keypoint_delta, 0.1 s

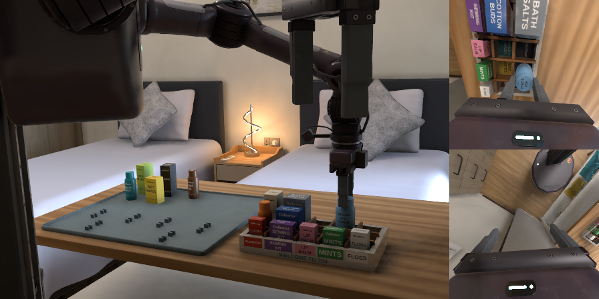R 92 45 471, 0 100 0, -20 0 98, 110. L 262 338 1110, 0 100 1, 45 -1 89, 35. Base. Camera 448, -1 19 98, 100 4 0

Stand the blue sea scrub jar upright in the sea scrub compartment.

R500500500 L500513499498500497502500505 B500500500
